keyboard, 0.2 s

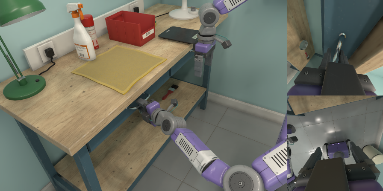R 215 501 826, 0 100 0, 58 0 81, 94. L -59 625 756, -55 19 81, -17 -98 12, 28. Camera 672, -5 60 80, 100 8 0

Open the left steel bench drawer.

L> x28
